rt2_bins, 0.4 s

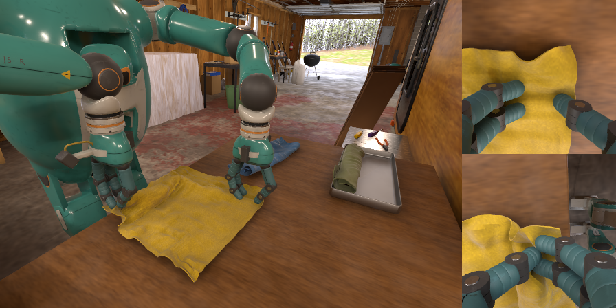R 330 -160 847, -2 0 -100, -100 1 2, 0, tips 0 -6 145, 12 5 146, -12 1 145. L 515 43 817, 0 -1 -100, 100 -1 0, 26, tips 0 22 145, 12 -21 146, -12 -20 146. Base. Camera 725 -394 1138, -47 78 -41, 85 53 3

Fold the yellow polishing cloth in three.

0 130 128 126 128 128 128 254 128 128 128 128 128 128 128 128 128 135 129 127 130 128 130 199 128 128 128 128 128 128 128 128 128 128 128 128
